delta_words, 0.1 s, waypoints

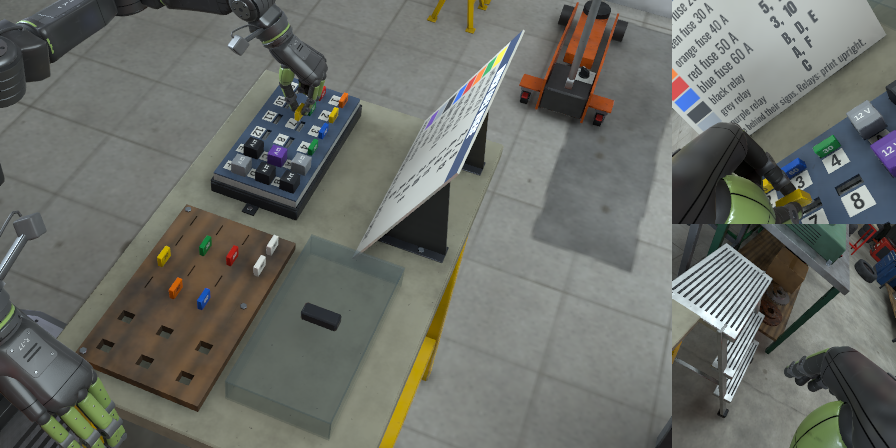R -225 856 495, 0 100 0, 90 0 -45, 96, tips 15 -12 123, 21 106 124, 4 106 125, -13 107 122, -28 104 102. L 11 1060 1265, 0 100 0, -94 0 34, 0, tips 15 -36 124, 16 -54 126, 7 -45 63, -10 -43 56, -22 -42 50. Camera 1138, 5 73 68, 100 -7 0

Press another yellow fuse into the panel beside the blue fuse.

R left 1 near 1 L down 1t502489497i502511496m500500500r500500500l501502502
